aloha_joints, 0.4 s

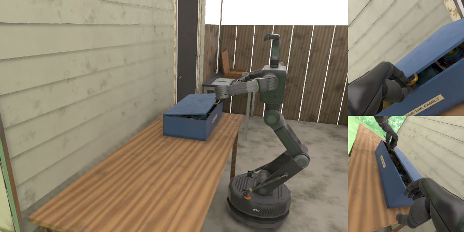R joints 84 103 -102 118 144 -38 -78, 328 -338 972, 21 31 -93, 53 76 38, 48, tips 15 15 125, 21 78 126, 4 79 126, -12 79 122, -27 82 109. L joints 81 28 -100 139 15 -109 103, 385 59 987, 40 1 -92, -92 0 -40, 0, tips 16 -43 123, 21 -51 124, 4 -49 123, -12 -51 122, -27 -54 110. Torso joints 322. Base. Camera -21 2176 1572, 33 -89 -31, -94 -35 1
[1.405, 0.486, -1.751, 2.429, 0.254, -1.895, 1.806, 0.00, 0.016, -0.043, 0.123, 0.021, -0.051, 0.124, 0.004, -0.049, 0.123, -0.012, -0.051, 0.122, -0.027, -0.054, 0.110, 1.465, 1.797, -1.772, 2.064, 2.511, -0.666, -1.359, 0.50, 0.015, 0.015, 0.125, 0.021, 0.078, 0.126, 0.004, 0.079, 0.126, -0.012, 0.079, 0.122, -0.027, 0.082, 0.109, 0.322, 0.000, 0.000, 0.000]

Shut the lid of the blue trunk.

[1.389, 0.491, -1.768, 2.428, 0.229, -1.886, 1.820, 0.00, 0.018, -0.068, 0.111, 0.020, -0.041, 0.120, 0.004, -0.048, 0.122, -0.013, -0.050, 0.122, -0.027, -0.051, 0.109, 1.465, 1.799, -1.769, 2.066, 2.509, -0.667, -1.355, 0.50, 0.015, 0.015, 0.125, 0.021, 0.078, 0.126, 0.004, 0.079, 0.125, -0.012, 0.079, 0.122, -0.027, 0.082, 0.109, 0.321, 0.000, 0.000, 0.000]
